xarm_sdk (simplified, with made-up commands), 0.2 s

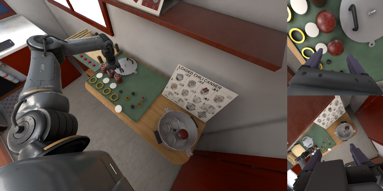R 450 -13 747, 16 11 -98, -31 -94 -16, 94. L 411 626 133, 0 0 -100, 93 -36 0, 78. Base. Head 47 63. Camera 203 46 793, 31 33 -89, 73 -68 0
right.set_servo_cartesian([450.0, -12.7, 746.6, -171.0, -6.9, -19.5])
right.set_gripper_position(850)
left.set_servo_cartesian([410.9, 625.6, 133.0, 179.9, 0.2, 68.8])
left.set_gripper_position(702)
base.move(0.0, 0.0, 0.0)
head.move(46.9, 62.9)

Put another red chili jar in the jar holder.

right.set_servo_cartesian([449.8, -12.9, 746.4, -171.0, -6.9, -19.5])
left.set_servo_cartesian([413.0, 626.3, 113.0, 179.9, 0.2, 68.8])
base.move(-0.1, -0.2, 0.0)
